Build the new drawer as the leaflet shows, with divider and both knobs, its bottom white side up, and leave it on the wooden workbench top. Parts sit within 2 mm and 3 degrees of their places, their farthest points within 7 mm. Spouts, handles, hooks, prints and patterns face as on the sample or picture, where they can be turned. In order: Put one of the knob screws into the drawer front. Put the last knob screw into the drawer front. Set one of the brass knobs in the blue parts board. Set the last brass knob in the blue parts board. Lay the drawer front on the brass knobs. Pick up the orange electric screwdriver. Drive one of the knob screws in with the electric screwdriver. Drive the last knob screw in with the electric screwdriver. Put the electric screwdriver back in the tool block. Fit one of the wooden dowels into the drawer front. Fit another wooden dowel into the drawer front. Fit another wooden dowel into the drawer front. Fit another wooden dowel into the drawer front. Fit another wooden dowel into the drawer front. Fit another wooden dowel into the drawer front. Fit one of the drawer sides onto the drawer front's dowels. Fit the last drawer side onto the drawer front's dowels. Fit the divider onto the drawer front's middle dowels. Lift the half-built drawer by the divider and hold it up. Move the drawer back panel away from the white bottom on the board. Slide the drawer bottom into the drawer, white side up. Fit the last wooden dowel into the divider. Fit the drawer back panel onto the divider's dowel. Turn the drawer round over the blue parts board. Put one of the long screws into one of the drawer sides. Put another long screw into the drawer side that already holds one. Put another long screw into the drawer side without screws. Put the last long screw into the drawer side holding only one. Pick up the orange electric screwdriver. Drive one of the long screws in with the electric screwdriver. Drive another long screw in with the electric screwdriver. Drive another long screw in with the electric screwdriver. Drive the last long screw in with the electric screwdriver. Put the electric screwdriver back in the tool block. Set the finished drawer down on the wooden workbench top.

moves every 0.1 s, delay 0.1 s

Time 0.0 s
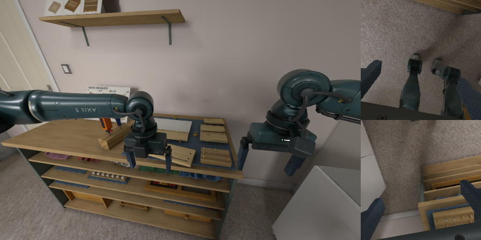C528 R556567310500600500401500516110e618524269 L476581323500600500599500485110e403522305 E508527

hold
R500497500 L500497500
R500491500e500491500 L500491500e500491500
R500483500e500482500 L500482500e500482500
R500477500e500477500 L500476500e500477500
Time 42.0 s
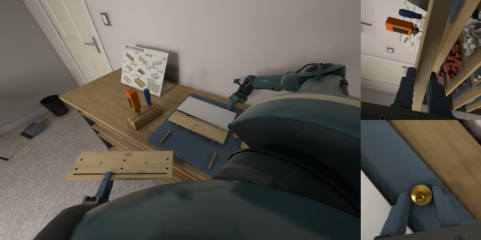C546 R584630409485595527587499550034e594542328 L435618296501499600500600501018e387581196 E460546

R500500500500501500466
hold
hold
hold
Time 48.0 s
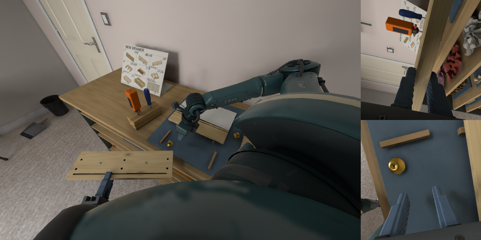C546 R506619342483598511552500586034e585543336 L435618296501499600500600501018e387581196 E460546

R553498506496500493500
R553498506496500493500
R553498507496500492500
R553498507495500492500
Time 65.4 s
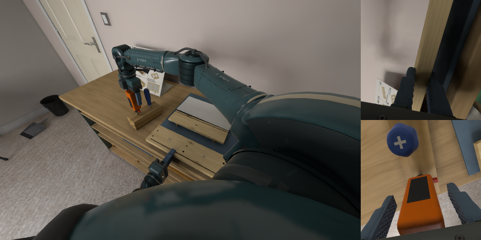C546 R443597380497600497573501431074e510539343 L494625323552500585500600500018e410591237 E460546

hold
hold
R500500499500500500460
R500500500500500500460
R500500500500500500460
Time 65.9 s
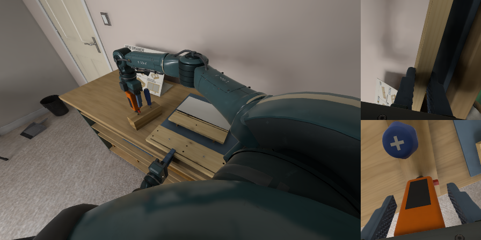C546 R443599380497600497573501431070e510540343 L494625323552500585500600500018e410591237 E460546

R500499500500500500460
R500499499500500500460
R500500500500500500460
R500500500500500500490
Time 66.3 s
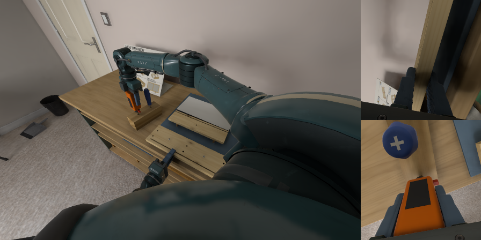C546 R443599380497600498573501431042e510540344 L494625323552500585500600500018e410591237 E460546

R500500500500500500490
R500500500500500500490
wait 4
R500492500 L500500500500500500523
R500483500
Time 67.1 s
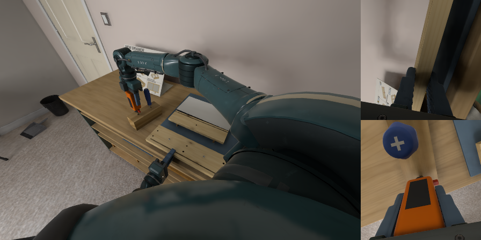C546 R443599380497600497573501431042e510540343 L494625323552500585500600500018e410591237 E460546

R500470499 L500500500
R500463499 L500500499
R500457499 L497500494
R500457499 L492500487
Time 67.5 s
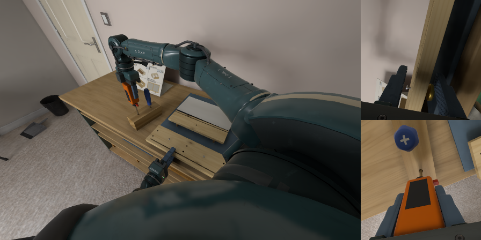C546 R443586380497600497573501431042e510535344 L494625323552500585500600500041e410591237 E460546

R499458499 L488500481
R499460500 L487500477
R500467500 L487497477
R501477500 L488492479e483493485
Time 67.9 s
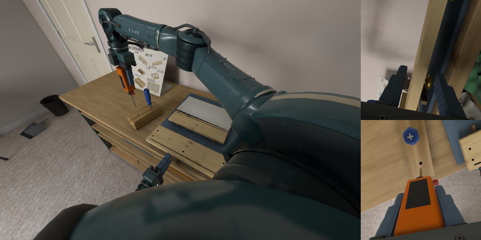C546 R443568380496600497572501431042e508526342 L489625315552501585500600499041e405591231 E460546

R500488500 L492481486e484490490
L496472493e487489493
L499474498e491491497
L500481499
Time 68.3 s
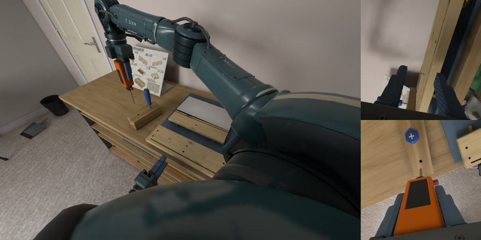C546 R443564380496600497572501431042e506523340 L485616310552501585500600499041e398587226 E460546

L501490500
hold
hold
hold
hold
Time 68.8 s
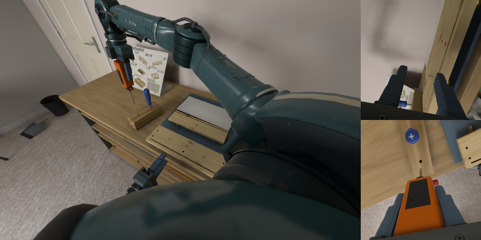C546 R443564380496600497572501431042e506523340 L486613310552501585500600499041e397585226 E460546

hold
hold
L500501500
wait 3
B499502496
B496509486
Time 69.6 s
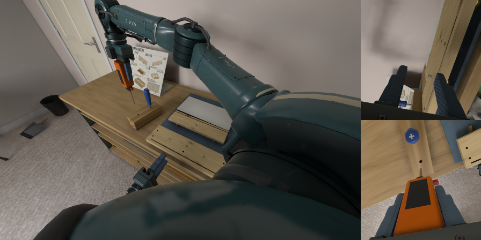C546 R443564380496600497572501431042e506523340 L486613310552501585500600499041e397586225 E460546

B492518472
B490525461
B489528455
B489527457
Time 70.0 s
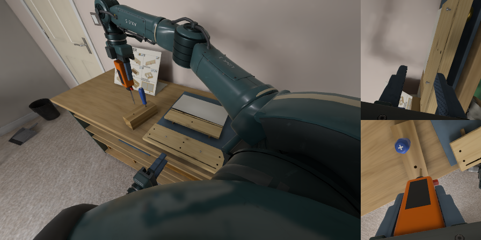C546 R443564380496600497572501431042e506523340 L486613310552501585500600499041e397586226 E460546

B491522465
B494514478
L500500500
hold
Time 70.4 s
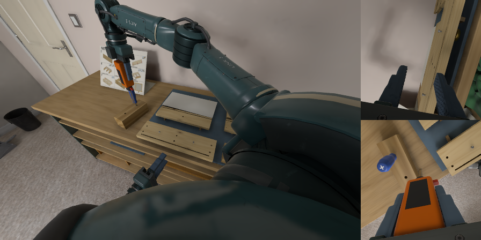C546 R443564380496600497572501431042e506523341 L486613310552500585500600500041e397586226 E460546

hold
hold
hold
hold
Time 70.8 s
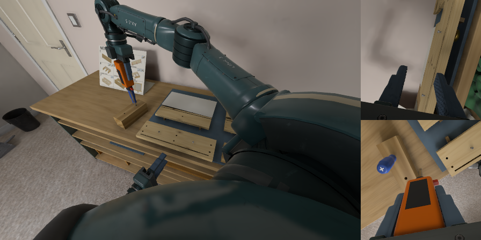C546 R443564380496600497572501431042e506523340 L486613310552501585500600499041e397585225 E460546

hold
R508500496500501500500 L497499507500497500500
R517502490500503500500 L492497515500495500500
R530504484500504500500 L489496524500492500500
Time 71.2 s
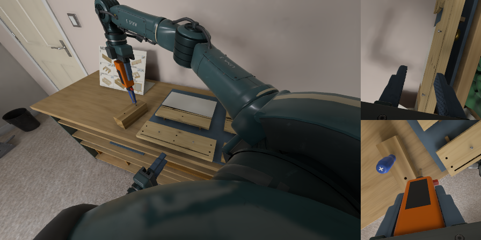C546 R444564379497600497572501431042e509524342 L485613311551501586500600499041e397586226 E460546

R539505478499505500500 L486495530500490500500
R545506475499506500500 L487495526500490500500
R546507473499507500500 L490496519500493500500e505499510
R547507473499507500500 L495498510500496500500
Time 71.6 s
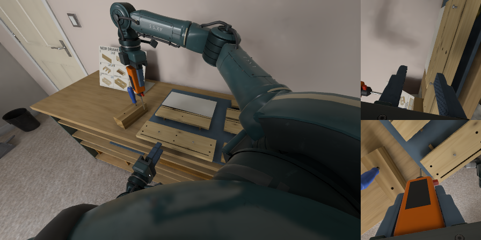C546 R459567371496600498567501426042e531526348 L480611322539501592500600499041e400587229 E460546

R547507473499507500500
R547508473499507499500
R547508473499507499500
R547507474499507500500
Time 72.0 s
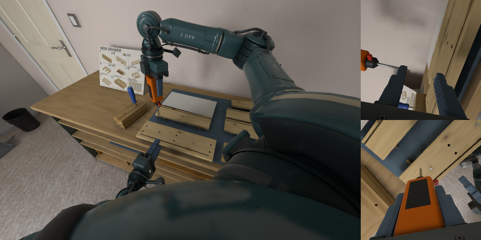C546 R479571359495600498558501419042e554529348 L478611325536501593500600499041e400586231 E460546

R547507473499507500500
R547507473499507499500
R546508474499507499500
R544508476500507500500
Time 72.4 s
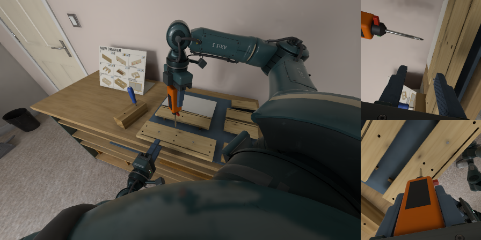C546 R499575347495600498550501413042e575533341 L478611325536501593500600499041e400586231 E460546

R539508478500506500500
R525511485499504499500
R512513493
R503509499
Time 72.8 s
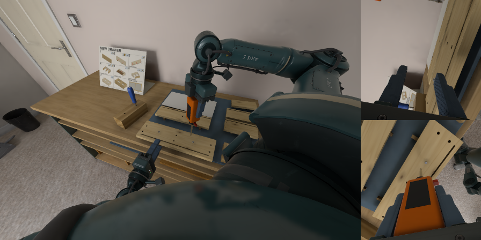C546 R514579338495600498542500409042e591536331 L478611325536501593500600500041e400586231 E460546

hold
R500499500
hold
L500502500
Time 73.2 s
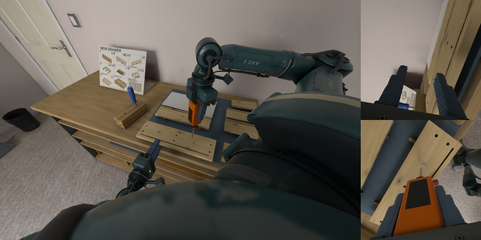C546 R515581338496600497542500409042e592536330 L478611325536501593500600499041e401586231 E460546

L501509500
L501517501
L501524502
L501529504e512510503
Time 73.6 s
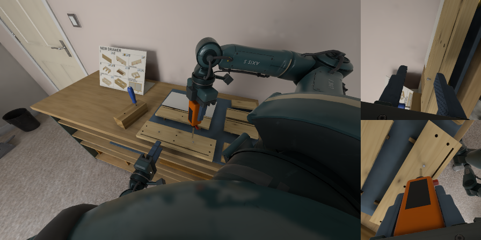C546 R515581338496600498542500409042e592536330 L479616325536500593500600500041e402588231 E460546

L503526508e514507508
L505519513
L506510517
L507504519
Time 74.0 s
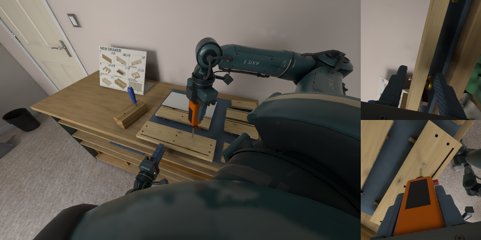C546 R515582338496600498542500409042e592536330 L480626329536500593500600500041e408592233 E460546

L507501520
L507500519500500499500
L507500518
L506500516
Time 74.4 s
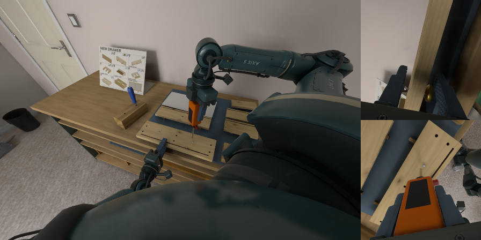C546 R515582338496600498542500409042e592536330 L484626338536500593501600500041e414592239 E460546

L503499509
hold
L500500500
hold
L500500500
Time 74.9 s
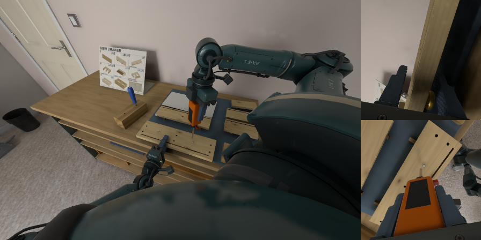C546 R515582338496600498542500409042e592536330 L485626341536500593501600500041e417592242 E460546

L500500500500500500460
hold
hold
hold
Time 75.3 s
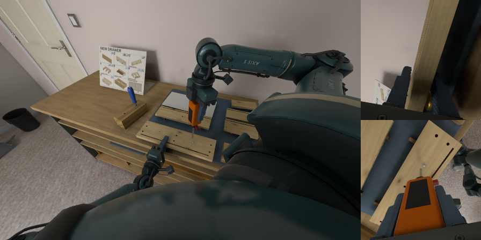C546 R515582338496600498542500409042e592536330 L485626341536500593501600500025e417592242 E460546

hold
hold
hold
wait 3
R502501497500500501500
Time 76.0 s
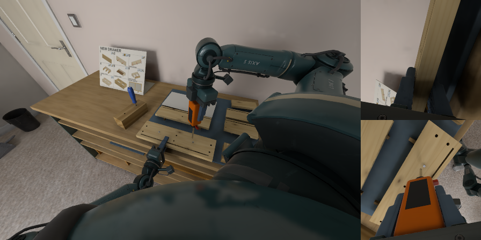C546 R515582338496600498542500409042e592536330 L485626341536499593501600500018e417592242 E460546

R503502494
R503504494
R502505495
hold
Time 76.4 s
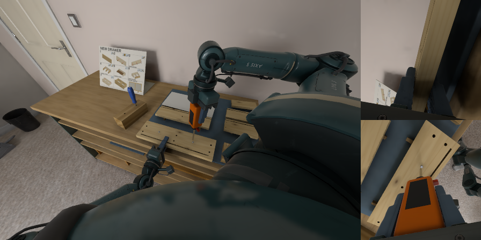C546 R516583336495600498542500409042e593536329 L485626341536499593501600500018e417592242 E460546

hold
hold
R500502500
R500505500
R500505500
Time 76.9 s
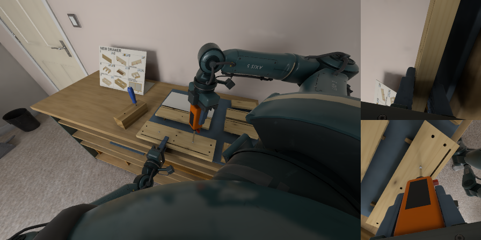C546 R517584335495600498542500409042e594537328 L485626341536499593501600500018e417592242 E460546

R500503500
R500504499500500500500
R500506499
R500506499
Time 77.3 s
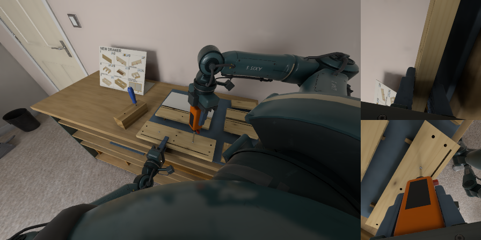C546 R517585335495600498542500409042e594537329 L485626341536499593501600500018e417592242 E460546

R501506500500500499500
R501508500
R501509499499500499500
hold
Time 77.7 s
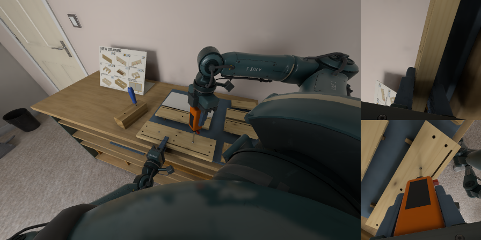C546 R517586336495600499542501409042e594537329 L485626341536499593501600500018e417592243 E460546

hold
hold
R502509500
R501510500
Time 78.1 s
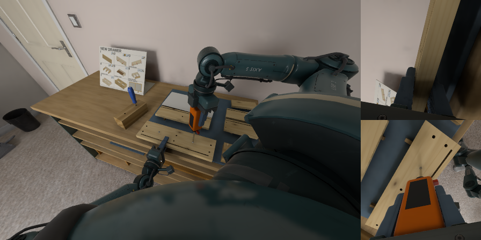C546 R517586335495600499542501409042e594537329 L485626341536499593501600501018e417592243 E460546

hold
R501510499
hold
hold
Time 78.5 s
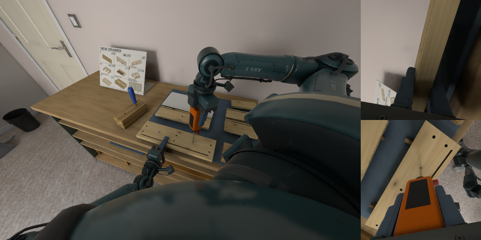C546 R517586336495600499542501409042e594537329 L485626341536499593501600501018e417592243 E460546

R501510500
R501511500
hold
R501511499
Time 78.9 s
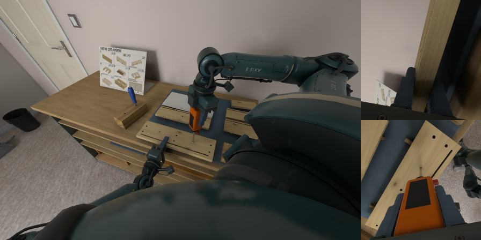C546 R517586336495600499542501409042e594537329 L485626341536499593501600500018e417592243 E460546

hold
hold
R501511499
R501512499
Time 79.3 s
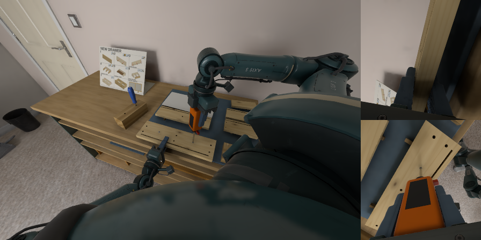C546 R517586336495600499542501409042e594537329 L485626341536499593501600500018e417592243 E460546

hold
hold
R501512500
hold
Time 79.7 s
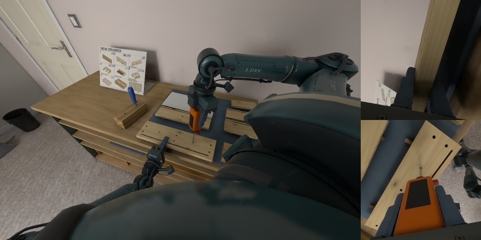C546 R517587336495600499542501409042e594537329 L485626341536499593500600500018e417592243 E460546

R501512500
R501513499
hold
hold
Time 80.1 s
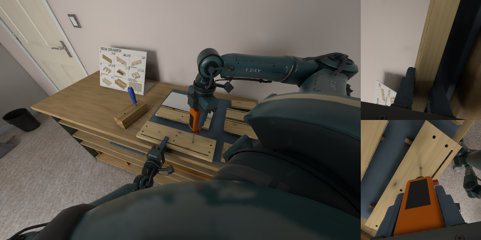C546 R517587336495600499542501409042e594537329 L485626341536499593500600500018e417592243 E460546

R501513500
hold
R501513500
R501514499
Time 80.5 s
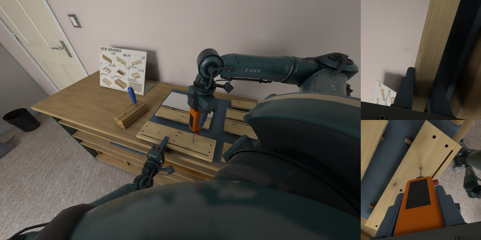C546 R517587336495600499542501409042e594537329 L485626341536499593500600500018e417592243 E460546

hold
hold
hold
hold
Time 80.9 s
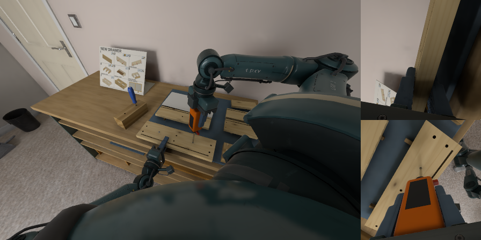C546 R517587336495600499542501409042e594537329 L485626341536500593500600500018e417592243 E460546

hold
hold
hold
hold
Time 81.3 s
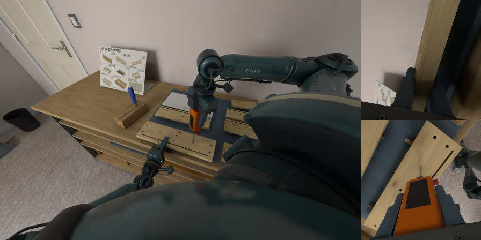C546 R517587336495600499544501410042e594537329 L485626341536500593500600500018e417592243 E460546

hold
L499501501
hold
hold
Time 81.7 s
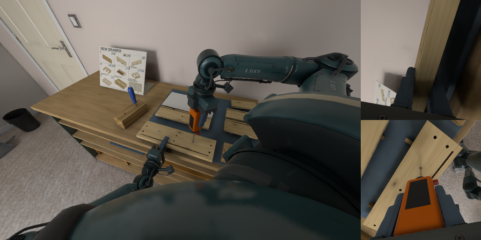C546 R517587335495600499544501410042e594537329 L485626341537500593500600500018e417592243 E460546

hold
hold
hold
hold
hold
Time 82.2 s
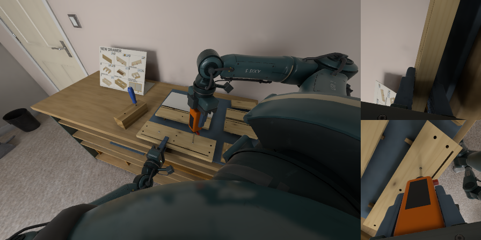C546 R516587335495600499544501410042e594537329 L485626341537500593500600500018e417592243 E460546

hold
R501510501
R500507501
R500504501499502500500
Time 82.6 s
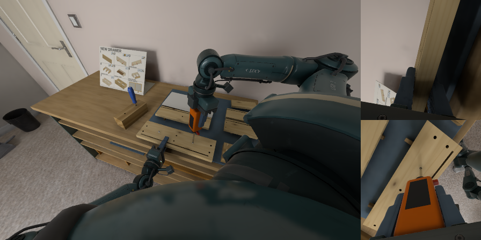C546 R516587335495600499543501410042e594537329 L485626341537500593500600500018e417592243 E460546

R500500501500502501500
R500493501
R498486502
R491482504
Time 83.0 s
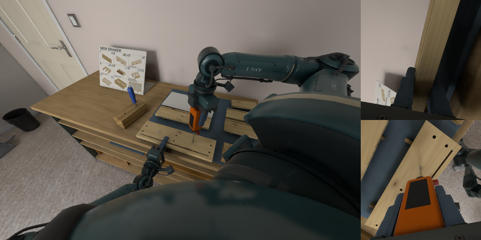C546 R516585335495600498542501409042e594537328 L485626341536500593500600500018e417592242 E460546

R482483507
R469488513e469493523
R459494518e461491527
R455497520
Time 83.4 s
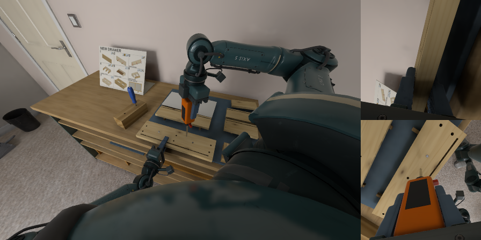C546 R506579340495600498542501409042e586535335 L485625341536500593500600500018e417592242 E460546

R454497519
R454497519
R455497519
R458498518 L500501500
